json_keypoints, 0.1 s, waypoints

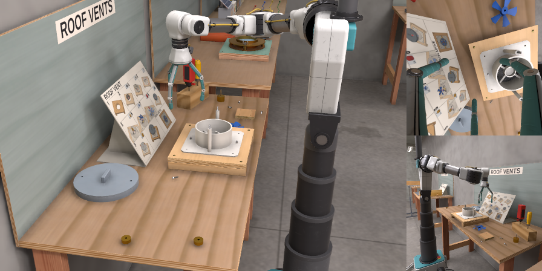R 524 -253 189, 0 0 -100, -73 68 0, 143, tips 0 -78 200, 67 39 200, -68 40 200. Base. Camera 67 1377 850, 20 -88 -43, -97 -22 0
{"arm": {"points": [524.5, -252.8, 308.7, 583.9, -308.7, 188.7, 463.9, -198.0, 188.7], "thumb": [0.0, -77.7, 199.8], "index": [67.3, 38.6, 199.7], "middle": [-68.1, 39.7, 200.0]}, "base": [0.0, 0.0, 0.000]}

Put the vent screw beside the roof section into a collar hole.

{"arm": {"points": [517.5, -196.8, 286.6, 575.1, -224.1, 166.1, 455.9, -173.7, 167.2], "thumb": [0.0, -59.3, 199.7], "index": [50.7, 29.3, 199.7], "middle": [-53.3, 30.3, 200.0]}, "base": [0.6, 0.5, 0.000]}
